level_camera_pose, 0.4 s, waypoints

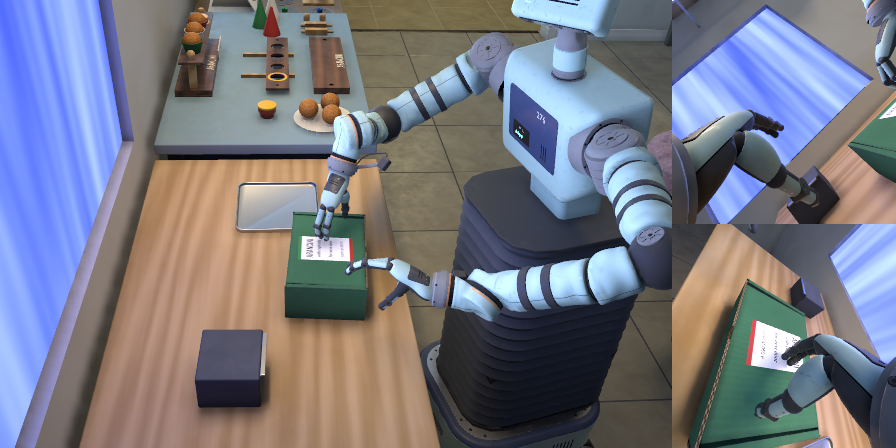R 29 882 1179, 6 99 9, -54 11 -84, 67, tips 13 0 104, 17 79 105, 3 79 105. L 86 819 913, -77 62 15, 61 79 -11, 81, tips 13 10 103, 18 -90 104, 3 -90 105. Base. Camera 989, 2 60 80, 100 -4 0
R507721545506599509446511416067t500500500i500500500m500500500 L521705478423562515561579489081t500500500i500500500m500500500 B500500500

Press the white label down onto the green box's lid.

R508722545507599510446512416067
